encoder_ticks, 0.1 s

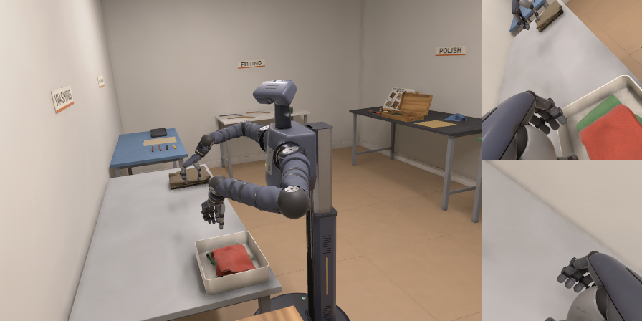R joints 79 81 -81 126 60 -64 52, 477 -328 223, 0 0 -100, 100 0 0, 52, tips 15 13 124, 21 80 125, 4 80 125, -13 80 121, -28 83 109. L joints 77 76 -81 130 101 -56 -27, 379 200 208, 0 1 -100, -25 97 1, 43, tips 15 -18 124, 21 -76 125, 4 -76 125, -13 -76 121, -27 -78 110. Torso joints 730. Base. Camera 421 1456 835, -11 -95 -29, -99 14 -8
2952,2973,1124,3485,2727,1315,2634,52,15,13,124,21,80,125,4,80,125,-13,80,121,-28,83,109,2921,2914,1127,3525,3192,1415,1742,43,15,-18,124,21,-76,125,4,-76,125,-13,-76,121,-27,-78,110,730,0,0,2048

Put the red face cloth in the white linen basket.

2952,2973,1124,3485,2727,1315,2635,52,15,14,124,21,80,125,4,80,125,-13,80,121,-28,83,109,2932,2947,1146,3513,3229,1402,1720,43,15,-18,124,21,-76,125,4,-76,125,-13,-76,121,-28,-78,109,730,0,0,2048
